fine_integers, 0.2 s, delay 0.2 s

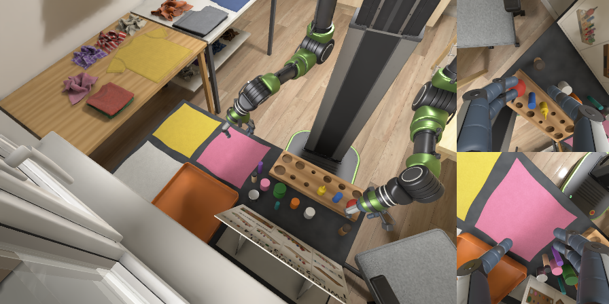R 405 -370 153, 0 -1 -100, -61 80 -1, 65, tips 0 -42 145, 12 41 147, -12 41 147. L 534 141 162, 0 0 -100, 56 -83 0, 47, tips 0 33 146, 12 -32 146, -12 -32 147. Base. Camera 933 -79 1000, -43 -29 -85, -46 88 -7
40484,-37020,15327,10023,-29756,96,6548,0,-4188,14538,1151,4070,14655,-1152,4069,14656,53409,14118,16217,30037,9198,-61,4713,0,3257,14569,1152,-3164,14649,-1151,-3168,14671,0,0,0

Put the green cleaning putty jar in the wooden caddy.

44207,-29191,14856,11801,-29132,-27,6536,0,-4214,14539,1151,4034,14636,-1151,4034,14636,55932,14029,16261,30295,8102,44,4690,0,3276,14567,1152,-3126,14643,-1151,-3130,14665,0,1,1
